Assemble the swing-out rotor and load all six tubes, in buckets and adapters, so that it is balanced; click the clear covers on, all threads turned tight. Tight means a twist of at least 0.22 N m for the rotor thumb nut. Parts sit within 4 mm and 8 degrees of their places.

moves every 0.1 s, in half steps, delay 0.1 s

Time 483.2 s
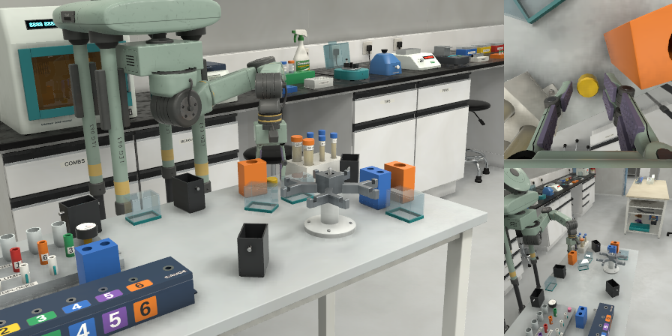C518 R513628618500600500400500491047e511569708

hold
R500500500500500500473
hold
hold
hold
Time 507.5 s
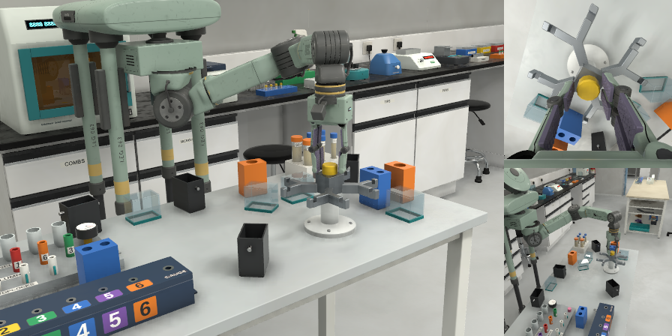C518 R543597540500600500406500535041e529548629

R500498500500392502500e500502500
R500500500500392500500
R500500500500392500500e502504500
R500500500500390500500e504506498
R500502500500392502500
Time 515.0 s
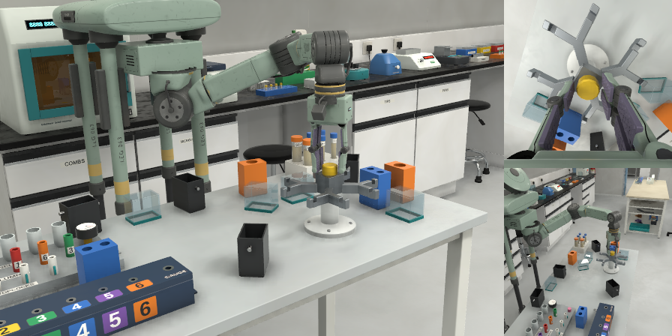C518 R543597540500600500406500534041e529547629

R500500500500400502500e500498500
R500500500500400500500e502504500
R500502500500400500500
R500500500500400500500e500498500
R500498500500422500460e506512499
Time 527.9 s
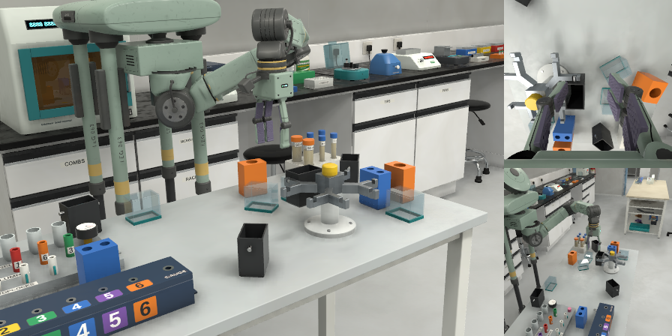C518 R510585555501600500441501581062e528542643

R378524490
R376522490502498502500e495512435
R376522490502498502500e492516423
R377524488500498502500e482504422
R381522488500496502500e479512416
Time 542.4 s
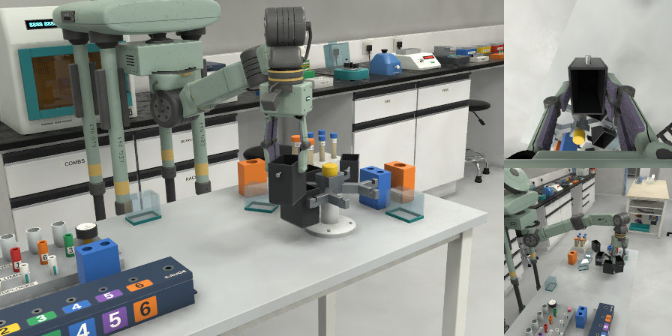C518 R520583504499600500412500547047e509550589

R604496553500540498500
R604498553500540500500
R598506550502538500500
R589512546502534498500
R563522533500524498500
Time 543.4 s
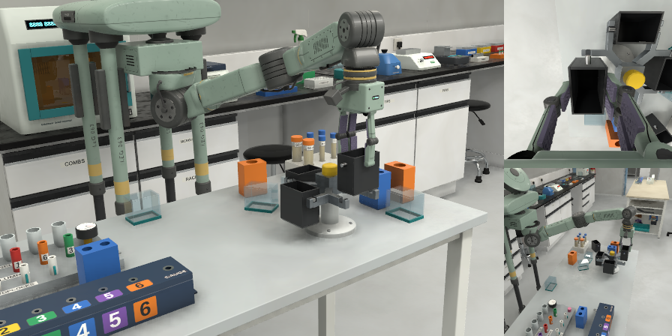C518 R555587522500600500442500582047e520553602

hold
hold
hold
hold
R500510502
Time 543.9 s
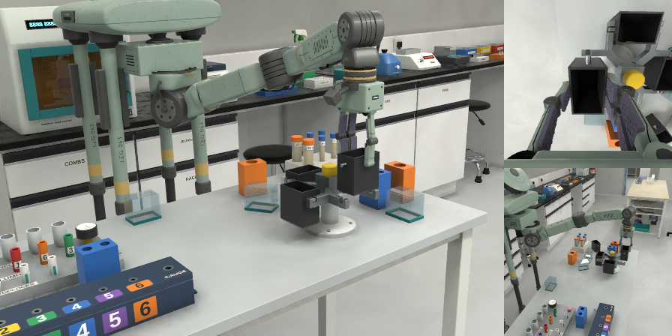C518 R555587522500600500442500582047e520553602

R500522502
R500536500
R500546500
R500558500
R500564502
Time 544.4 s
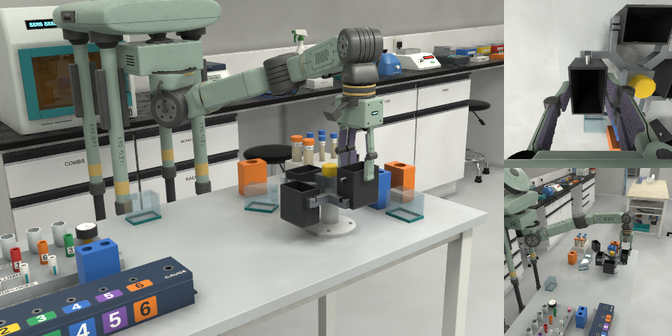C518 R555596522500600500442500582047e523556604

R500548500
R500528500
R500510500
hold
R500500500
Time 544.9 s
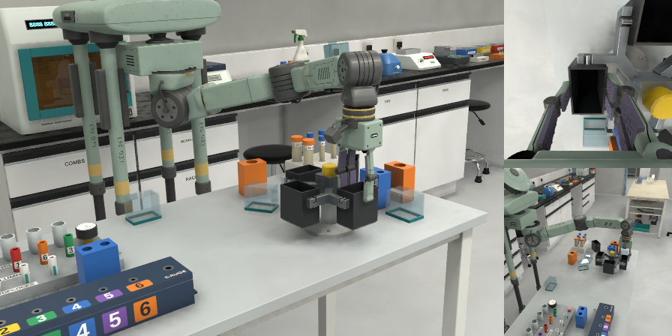C518 R555606523500600500442500582047e526562607

hold
hold
hold
hold
hold
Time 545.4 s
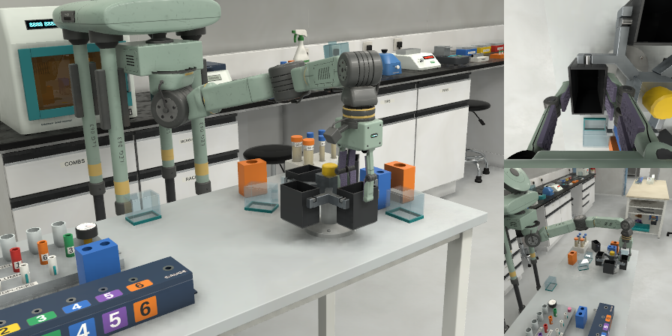C518 R555606523500600500442500582047e526562607

hold
hold
hold
R500500500500500500512
hold
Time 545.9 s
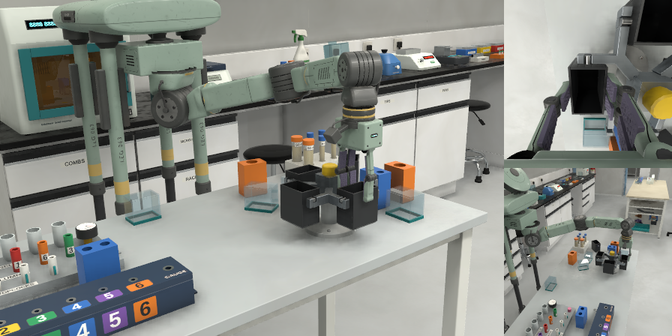C518 R555606523500600500442500582047e526562607

hold
hold
R500494500
R500470500
R500440502
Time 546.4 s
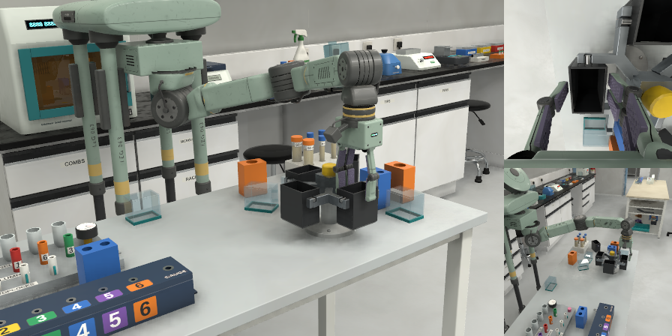C518 R555605523500600500442500582059e526561606

R501406510500498500500
R502394526500492500500
R509424565500482500500
R515470604500474500503
R520510622500472502500
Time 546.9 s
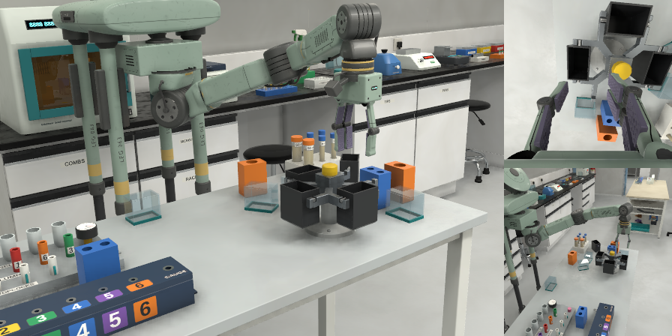C518 R556584533500600500435500576059e524551610

R518530624500472502500
R518538624502470502500
R518538626502470502500
R517538628502470502500e508524625
R516538626502470500500
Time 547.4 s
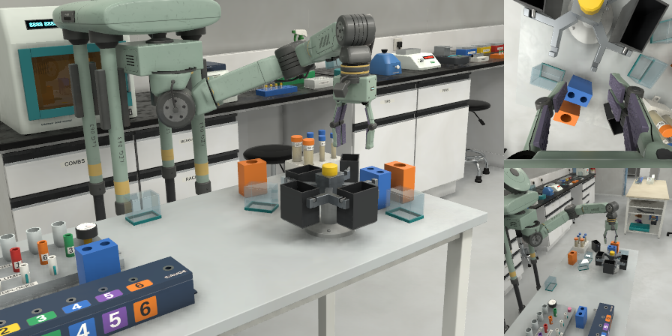C518 R560591567501600500417501555062e533553646

R516540624502470500500
R516538622500472502500
R518536622500472502500
R516534616502472502500
R511526587502478502500
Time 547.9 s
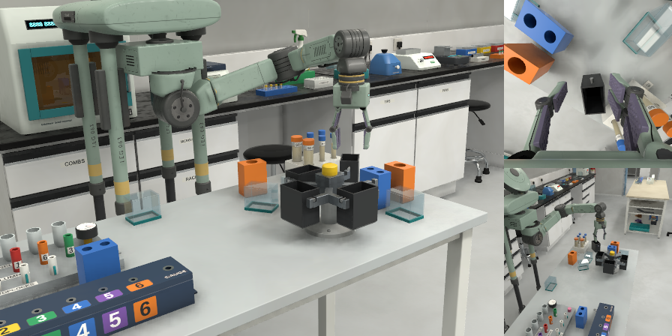C518 R564601600501600499405501531062e528559678

R507518559502486502500
R504510528500494500500
hold
hold
hold
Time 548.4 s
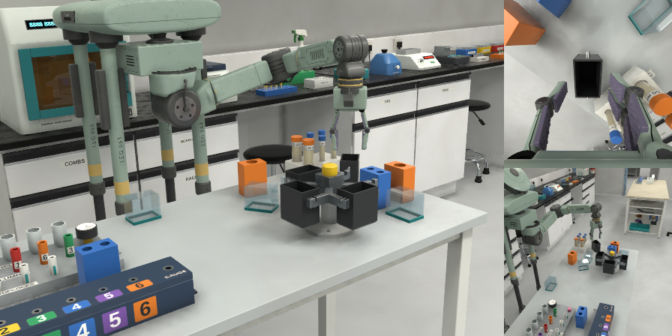C518 R565604611500600499402500522062e523561689

hold
hold
hold
hold
hold
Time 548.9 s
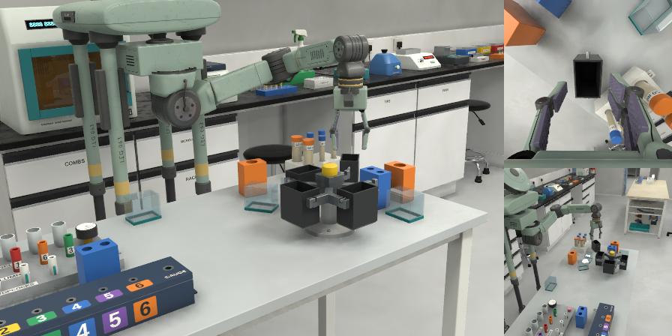C518 R565604611500600500402500522062e524561689

hold
hold
hold
hold
hold
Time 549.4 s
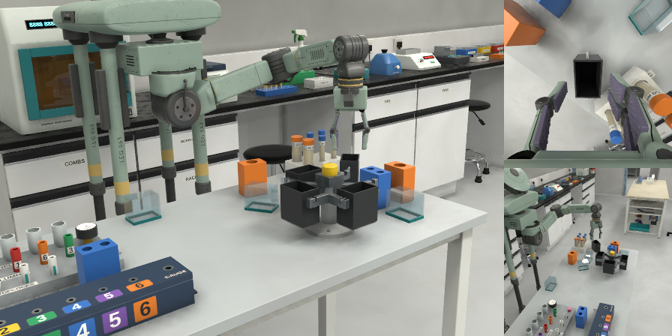C518 R565604611500600500402500522062e524561689

hold
hold
hold
hold
hold
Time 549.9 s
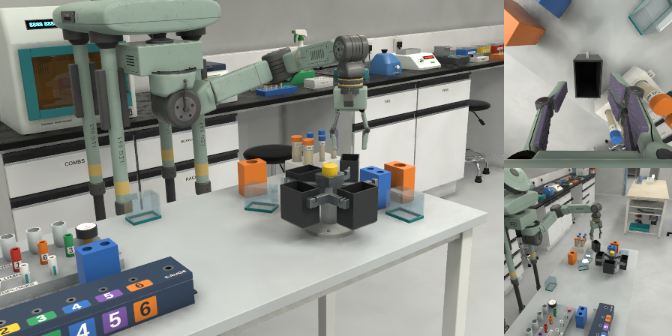C518 R565604611500600500402500522062e524561689

R500522500
R500542500
R500550500
R500544500
R500526500
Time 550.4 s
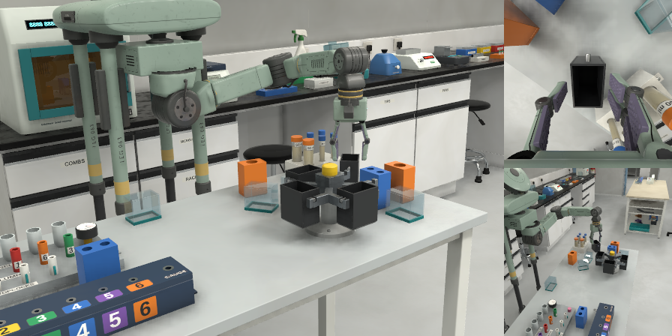C518 R565613611500600500402500522062e524565690

R500508500
hold
R500500500500500500473
hold
hold
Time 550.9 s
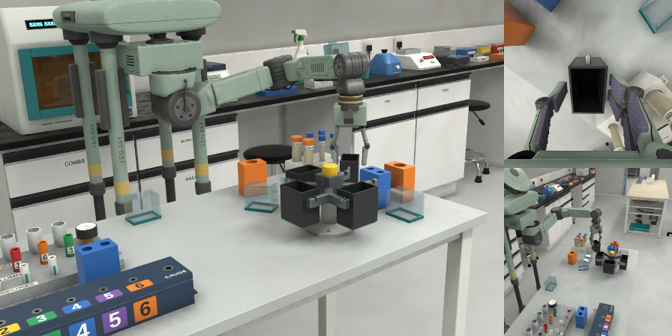C518 R565615611500600500402500522061e524566690

hold
hold
hold
hold
hold
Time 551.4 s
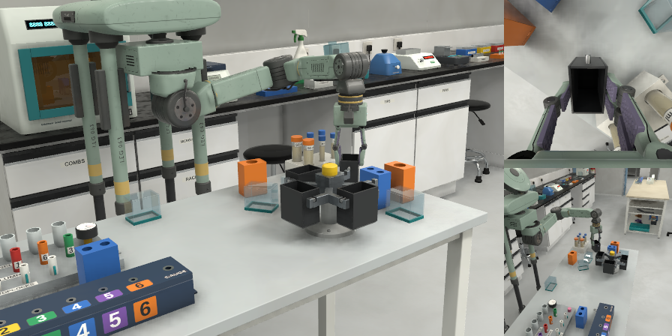C518 R565615611500600500402500522048e524566690

hold
hold
hold
hold
hold
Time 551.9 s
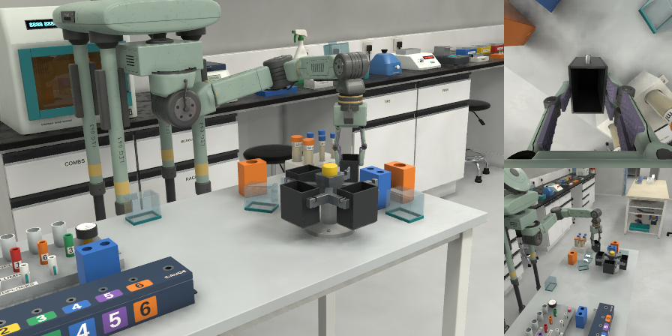C518 R565615611500600500402500522047e524566690

R500476498
R499448492500498500500
R496420476500486500500
R496404455500472500500
R494408429502462500500
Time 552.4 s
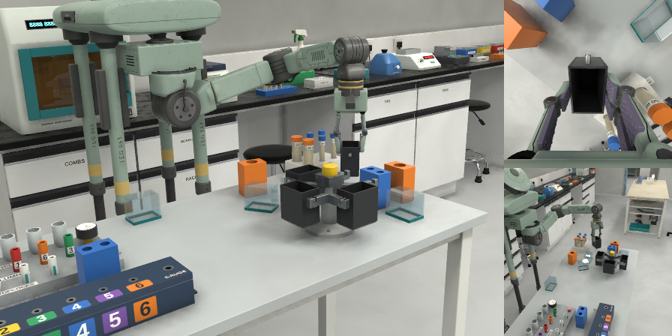C518 R565602607500600500401500515047e524561688

R490428409502458500500
R487450393500456500500
R487466387498456498500
R488474385498456498500
R487478387500456498500
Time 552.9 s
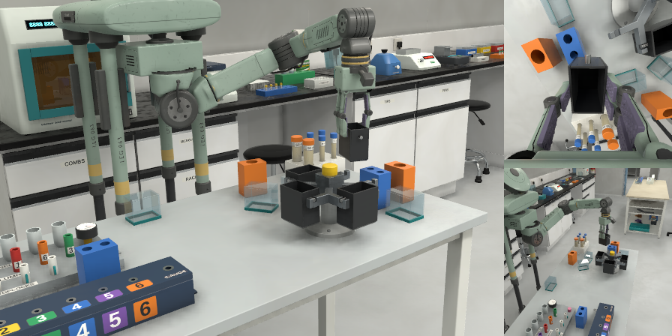C518 R563587580500600500403500475047e529548663

R488486385500456500500
R489496395498462498500
R492510423498472498500
R496520455498484498500
R500516480
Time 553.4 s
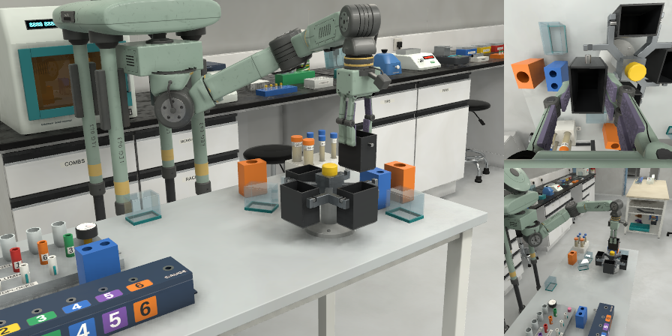C518 R560586554500600501417500444047e529545636

hold
hold
R500500502
hold
hold
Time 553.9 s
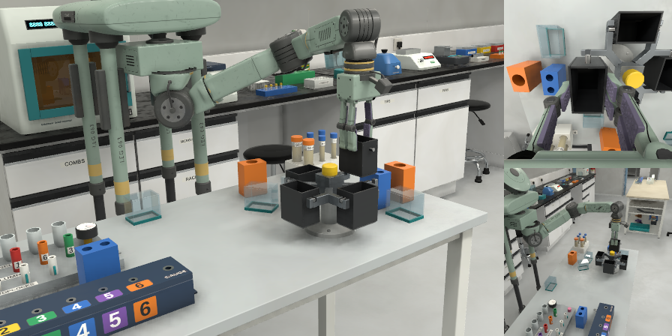C518 R560587552500600500418500443047e529546635

hold
R502500502
hold
hold
hold
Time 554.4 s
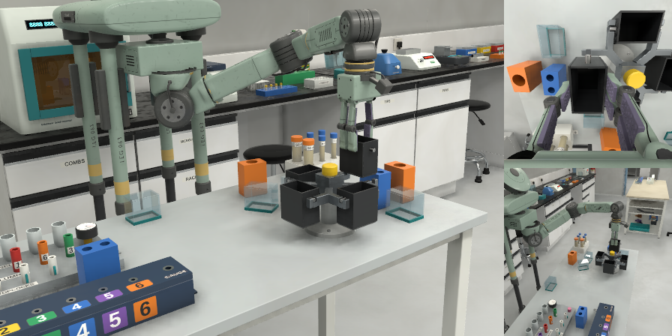C518 R560587552500600500418500443047e529546635

hold
hold
hold
R498508500
R498522500
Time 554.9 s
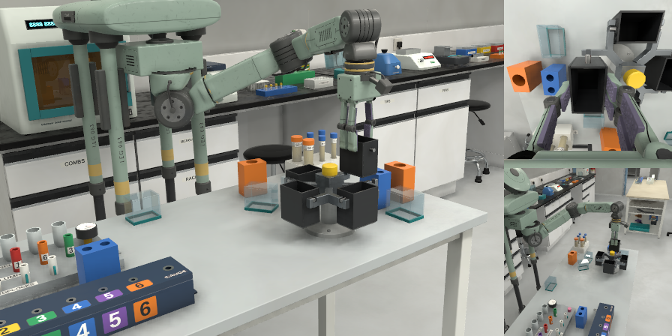C518 R560588552500600500418500443047e529546635

R500536502
R500546500
R500558500
R500562500
R500548500
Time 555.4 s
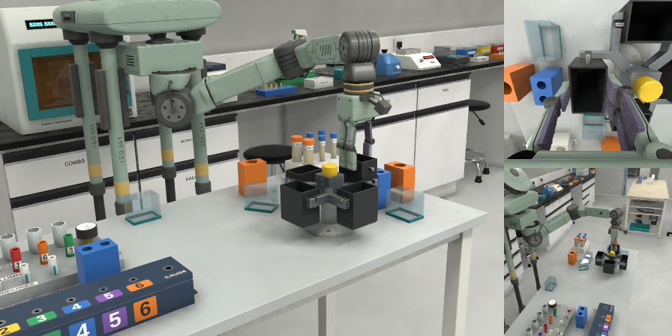C518 R560600552500600500418500443047e531550637

R500528500
hold
hold
R500500500
hold
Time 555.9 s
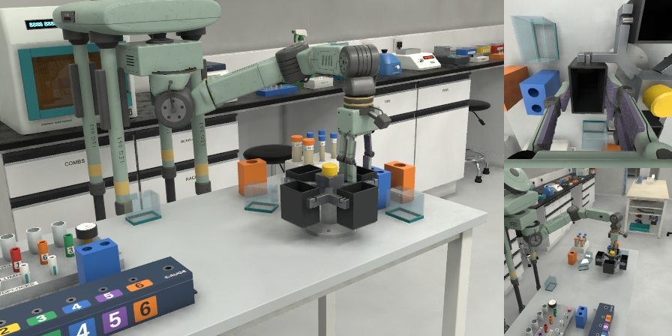C518 R560606552500600500418500443047e533554638

hold
hold
hold
hold
hold
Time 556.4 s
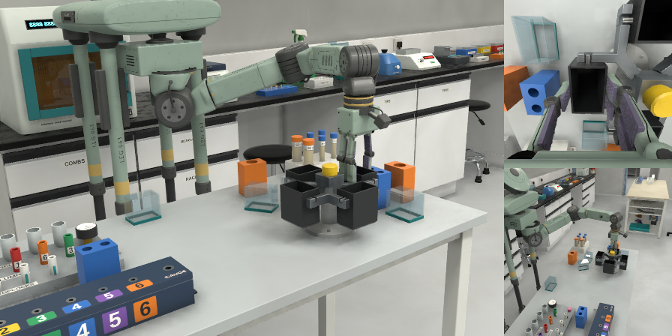C518 R560606552500600500418500443047e533554638

hold
hold
hold
hold
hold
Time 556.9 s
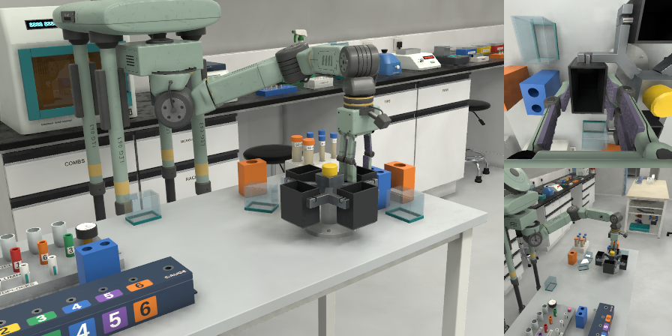C518 R560606552500600500418500443047e533554638

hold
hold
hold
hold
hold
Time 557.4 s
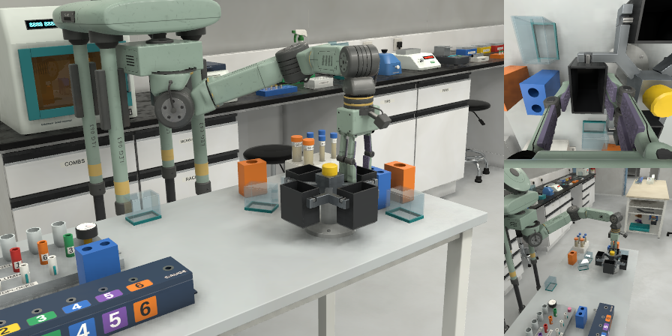C518 R560606552500600500418500443047e533554638

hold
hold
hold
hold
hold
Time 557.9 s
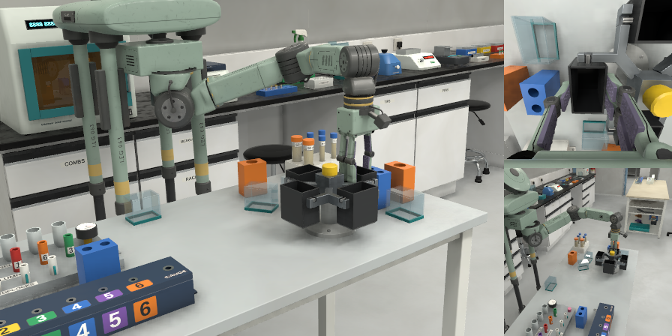C518 R560606552500600500418500443047e533554638

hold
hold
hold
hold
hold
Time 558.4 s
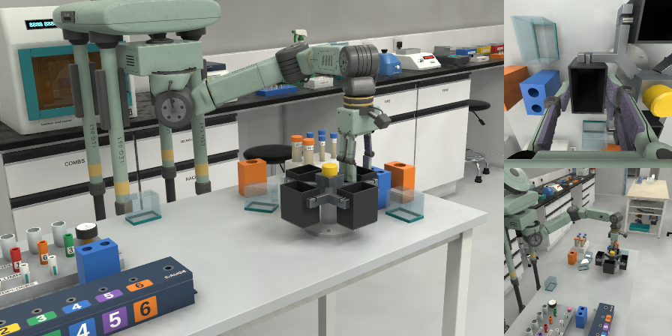C518 R560606552500600500418500443047e533554638

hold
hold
R500502500500500500512
hold
hold
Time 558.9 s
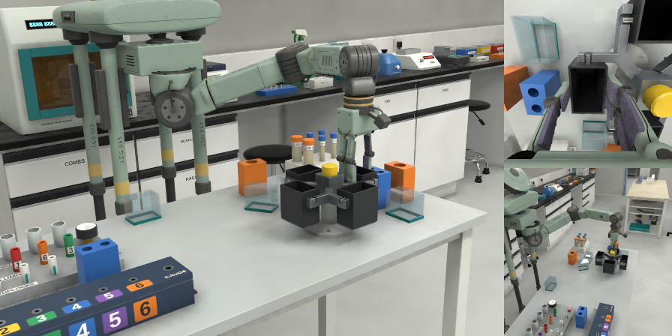C518 R560606552500600500418500443050e533554638

hold
R500494500
R500480500
R500462500
R500442500
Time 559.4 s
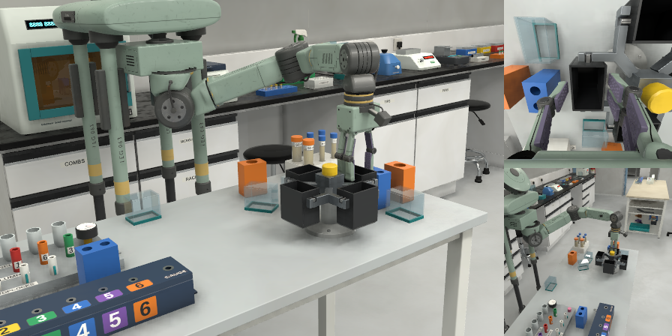C518 R560603552500600500418500443059e532553638

R500436500
R498444500
R500462500
R500482500
hold
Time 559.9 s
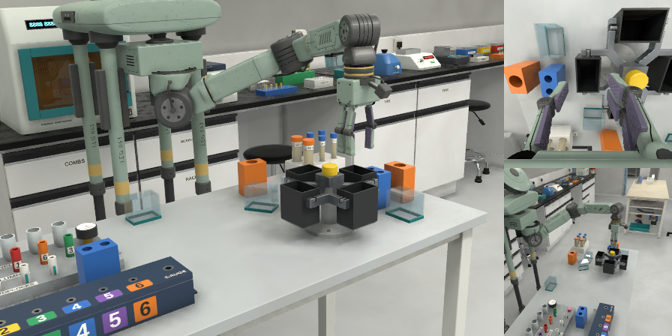C518 R560589552500600500418500443059e530547636

hold
hold
hold
B500499500
B503493500
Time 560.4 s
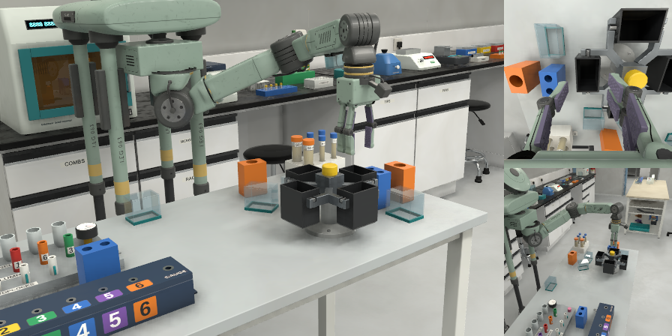C518 R560589552500600500418500443059e530547636

B507485500
B510480500
B510482499
B506490499
hold
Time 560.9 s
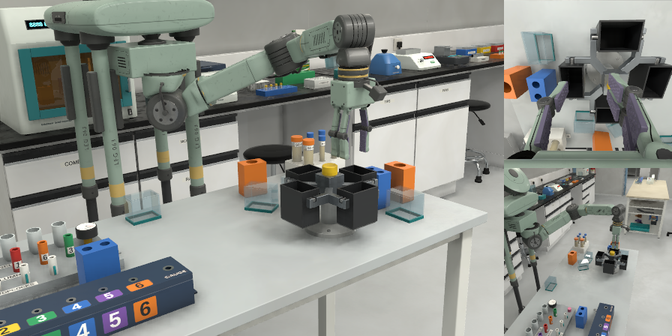C518 R555589544500600500418500443059e526547628

hold
hold
hold
hold
hold
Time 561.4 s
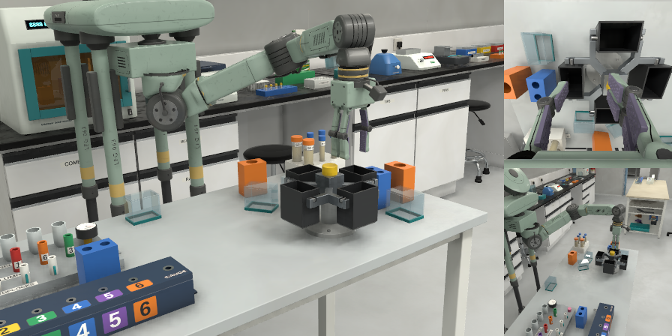C518 R555589544500600500418500443059e525547628

hold
hold
hold
R519506518500500500495
R539514539
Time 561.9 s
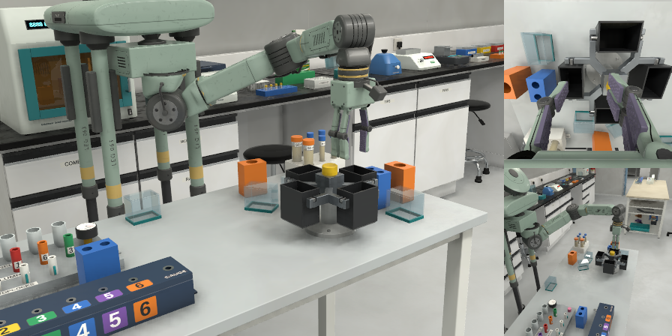C518 R556589545500600500418500443059e525547628

R561522561500502500500
R578526577
R585528583500502500500
R587530588
R581528583500502500500
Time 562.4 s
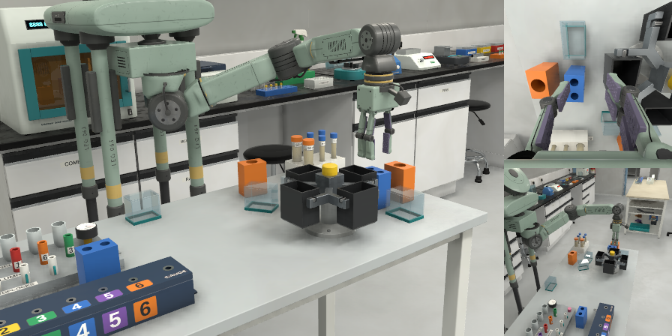C518 R575596564500600500417500444054e528551638

R578528579500502500500
R559520559500502500500
R541514542
R520506520
hold
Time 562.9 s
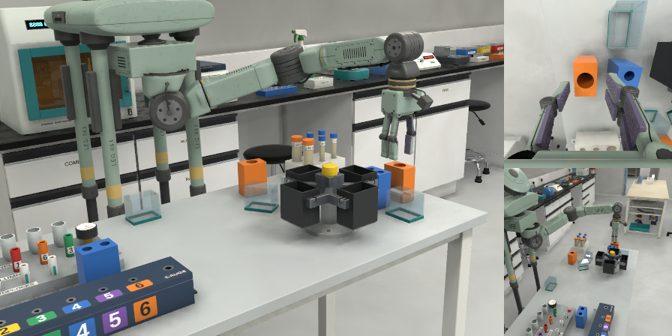C518 R591602581499600500416499445054e529556645

hold
hold
hold
hold
hold
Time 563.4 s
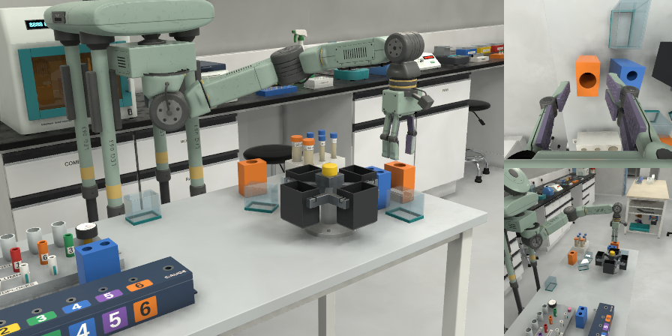C518 R591602581500600500416500445054e529556645

R500500498
hold
hold
hold
hold
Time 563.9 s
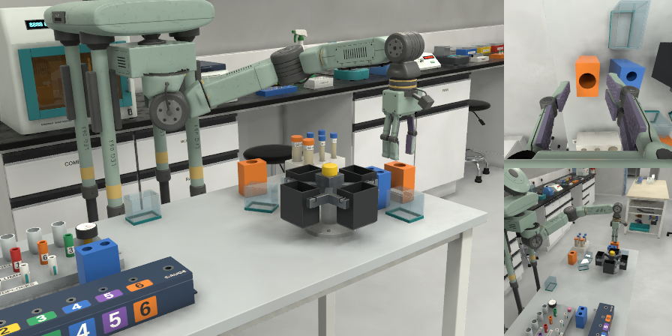C518 R591602581500600500416500445054e529556645

hold
hold
hold
hold
hold
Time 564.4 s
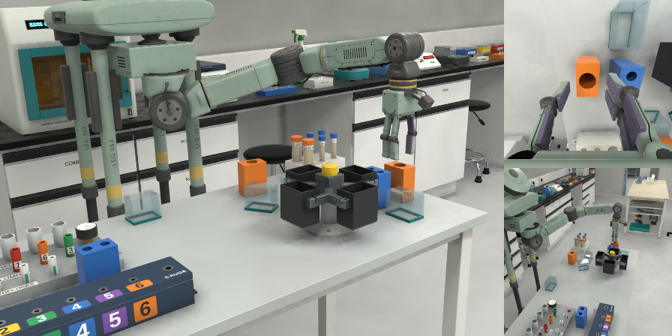C518 R591602581500600500416500445054e529556645

hold
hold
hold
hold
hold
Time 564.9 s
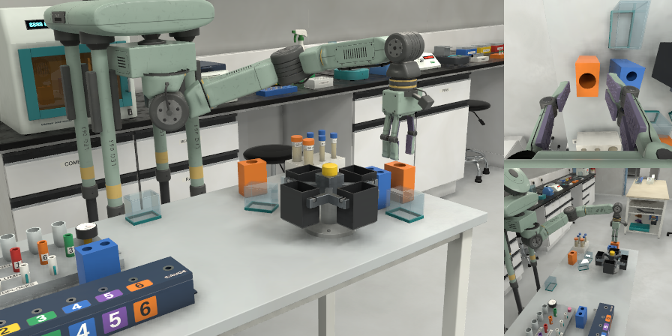C518 R591602581500600500416500445054e529556645

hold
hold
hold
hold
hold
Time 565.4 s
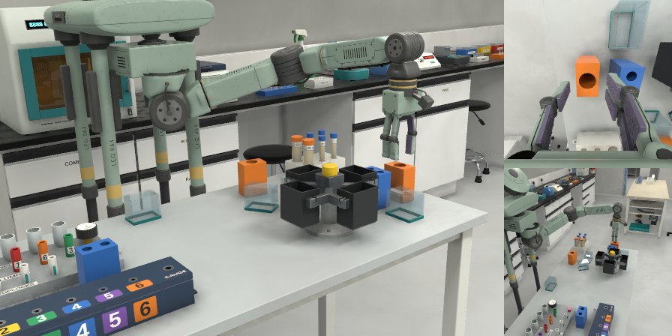C518 R591602581500600500416500445054e529556645

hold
R500516500500502500500
R500532502
R502538502
R500534500
